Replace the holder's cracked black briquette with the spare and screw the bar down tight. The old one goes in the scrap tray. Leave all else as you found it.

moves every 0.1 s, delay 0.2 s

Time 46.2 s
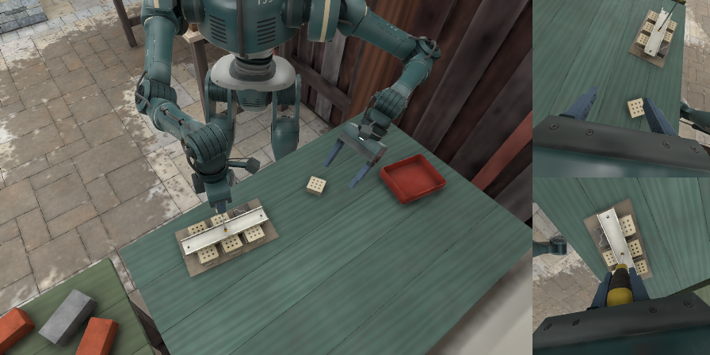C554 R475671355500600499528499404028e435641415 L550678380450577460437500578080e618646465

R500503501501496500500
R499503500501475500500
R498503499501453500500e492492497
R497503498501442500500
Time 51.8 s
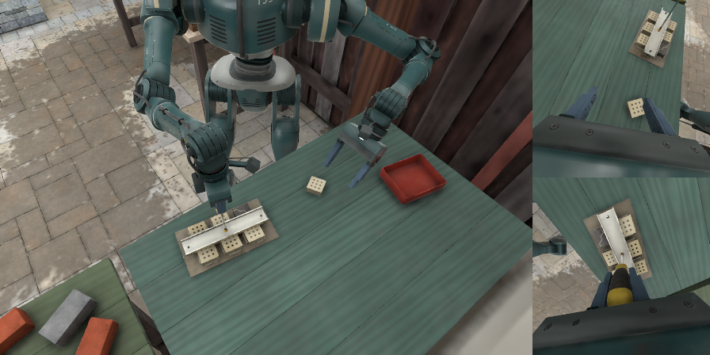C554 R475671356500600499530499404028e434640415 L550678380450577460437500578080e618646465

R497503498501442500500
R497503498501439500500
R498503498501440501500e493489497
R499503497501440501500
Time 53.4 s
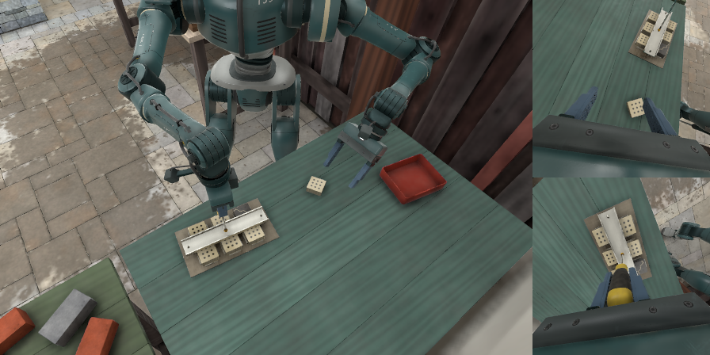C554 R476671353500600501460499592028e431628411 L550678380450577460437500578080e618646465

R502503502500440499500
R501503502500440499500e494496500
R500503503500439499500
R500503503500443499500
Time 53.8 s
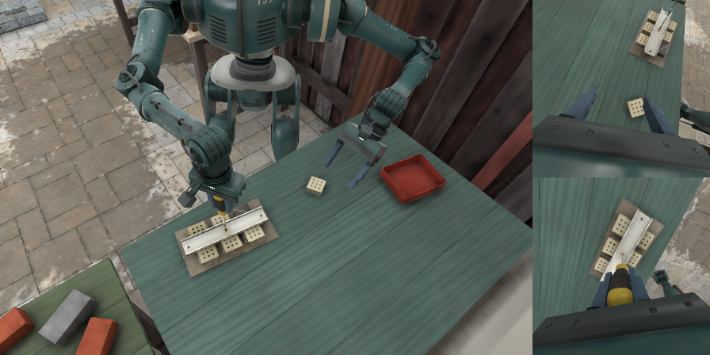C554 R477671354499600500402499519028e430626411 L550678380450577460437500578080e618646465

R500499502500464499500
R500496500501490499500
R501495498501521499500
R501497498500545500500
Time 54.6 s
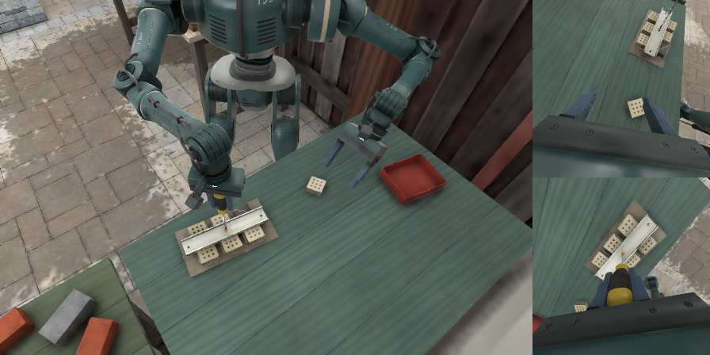C554 R477670354500600500409500541028e430626411 L550678380450577460437500578080e618646465

R498500498500559500500
R498500499500559500500
R498500500500559500500
R497500500500559501500
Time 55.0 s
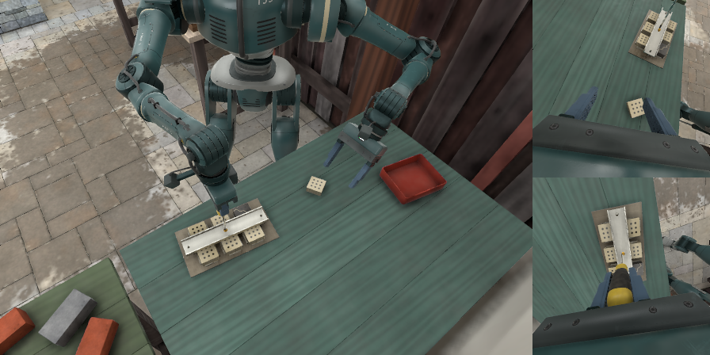C554 R476670353500600500462500592028e430627411 L550678380450577460437500578080e618646465

R497500500500558501500
R497500501500559500500e499504500
R498500502500560500500
R498500502500559500500
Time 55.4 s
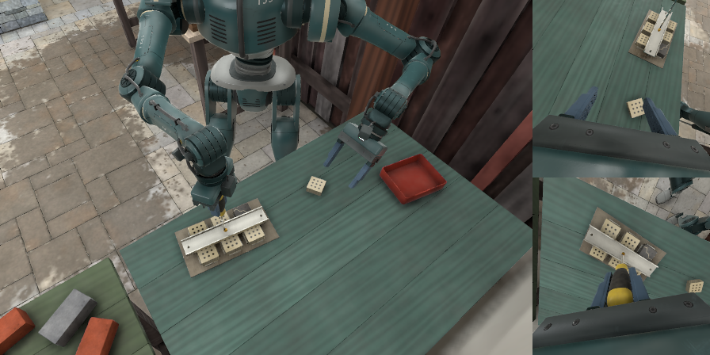C554 R475670353500600500556500583028e430630412 L550678380450577460437500578080e618646465

R499500503500559500500
R499500503500559500500
R500499503500558500500
R501500503500560500500e501506502
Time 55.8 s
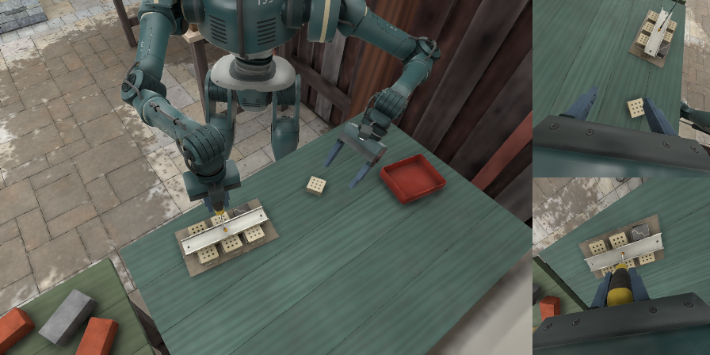C554 R474670354500600500599500512028e431634413 L550678380450577460437500578080e618646465

R501500503500559500500
R501500502500559500500
R502500502500559500500
R502500502500555501500
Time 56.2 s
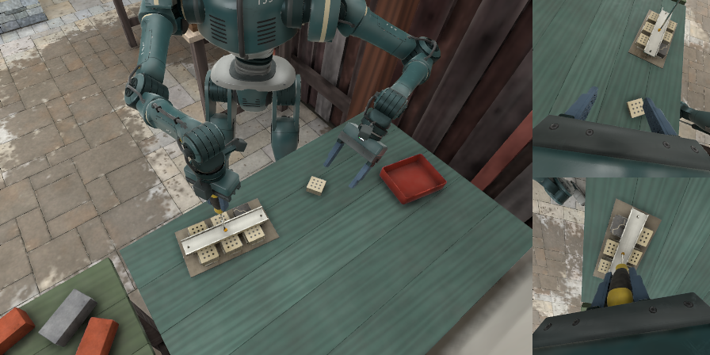C554 R474670355500600500573500431028e432637413 L550678380450577460437500578080e618646465

R502504501500536500500
R501506500
R500506500
hold
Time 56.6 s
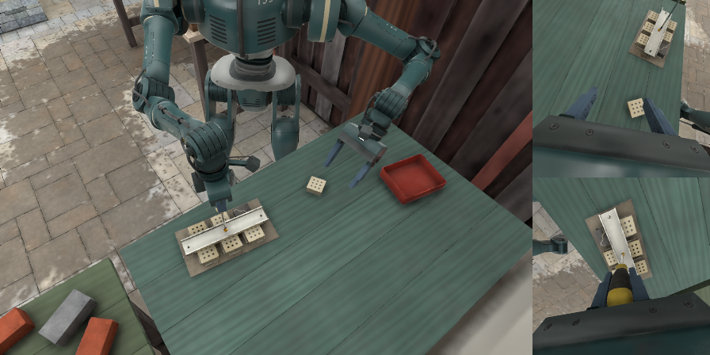C554 R475670356500600500528500404028e434639414 L550678380450577460437500578080e618646465

hold
R499499500 L488503495500501500494
R498491500500501500500 L473505491500502500500
R490480504498504499500e482493498 L459506487500504500500
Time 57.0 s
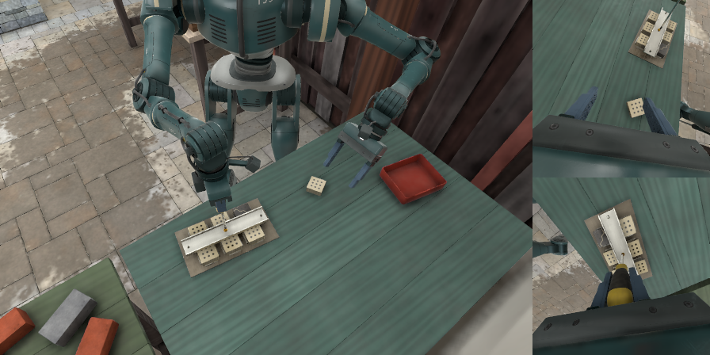C554 R475670356500600500528500404028e434639414 L548678379450577460437500578075e617647463

R480475509495508498500e464494500 L449508485500505499500
R469480514493511496500e448499506 L443508483500506499500
R463489518492512494500e440504513 L443508482500506500500
R460496520491511494500e441510520 L443509483500506500500
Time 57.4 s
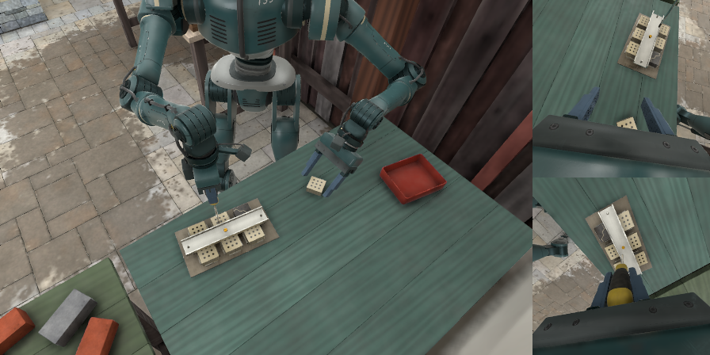C554 R469663358502600494520494402028e427638414 L531681374448577463442500582074e609657452

R460499521491510494500e449516525 L444509483500505500500
R460499520491510494500e453518530 L444509483500505500500
R459499520491511493500e455516534 L444509483500506500500
R459499520491511493500 L444509482500506499500
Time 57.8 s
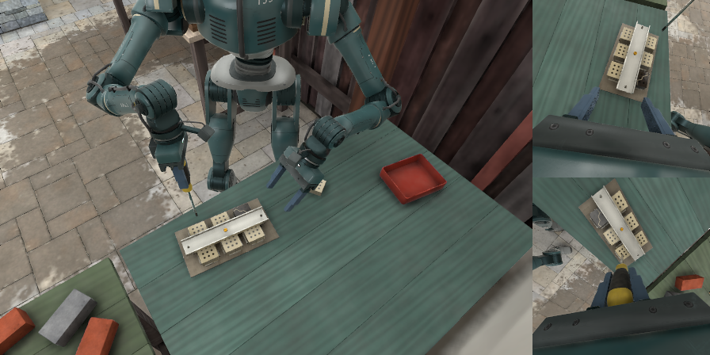C554 R453661367509597479502479402028e403642422 L506684367445577468450500586074e590666436

R458500521490510493500 L446509483500505500500
R455500522490511492500 L456507486500504500500
R451499523489511490500 L468505489500503500500
R451498523489511490500 L483502494
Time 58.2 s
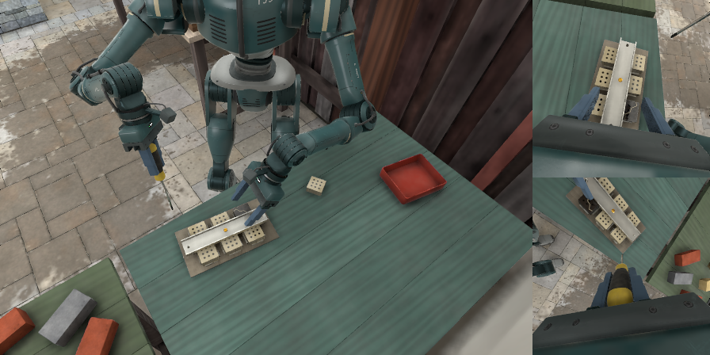C554 R435660376514592463484465408028e385648439 L482688360443578473457500590074e570668424

R452499523490511490500 L494501498
R460499520492509492500
R471499514494506494500
R484499507496503497500
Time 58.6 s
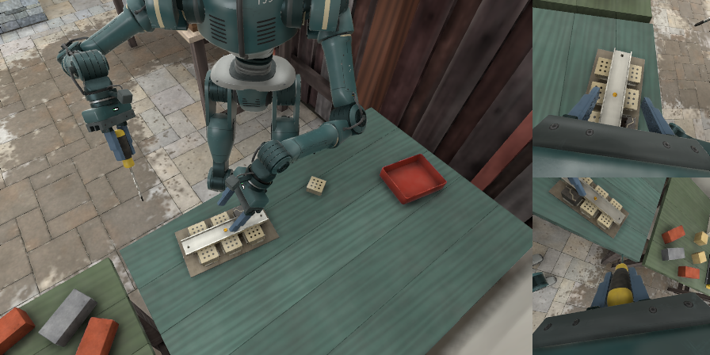C554 R412660387520581445463454419028e364645474 L475689358443578474459500591074e562667420

R494499503
R499500500500501500500
hold
hold
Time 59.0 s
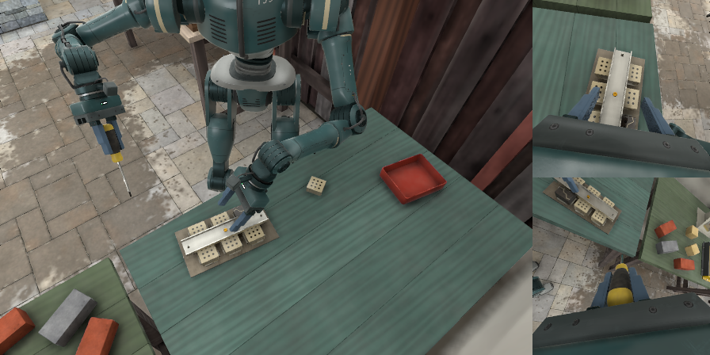C554 R408659389520579442460453422028e362642482 L476689358443578474459500591074e562667420

R499500500
L499501499
L497506496
L494512493
L493518491500499500500
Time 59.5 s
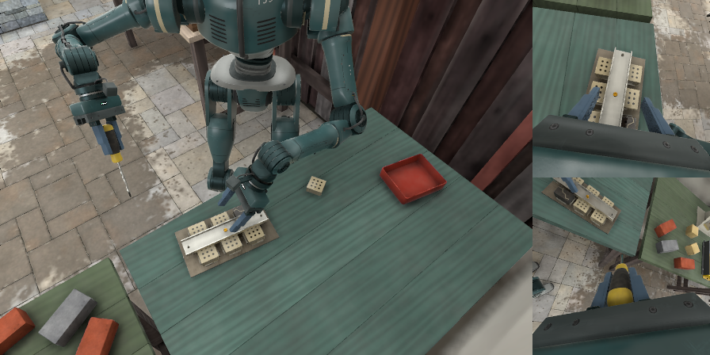C554 R408659389520579442459453422028e362642481 L475689358443578474459500591074e562667420

L493520491
L496519494
L498515497
L500509499
